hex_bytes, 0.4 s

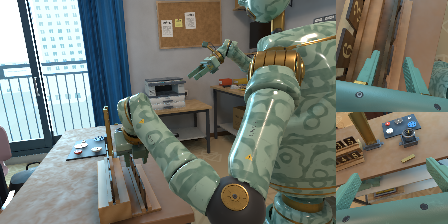R 114 79 1066, -83 54 -13, -14 1 99, 110. L -114 284 631, -16 83 54, 96 -1 29, 40. Base. Camera 394, -1 22 98, 100 7 0

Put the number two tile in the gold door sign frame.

8008008008008008000007E77FF83B805807808C1C800800800
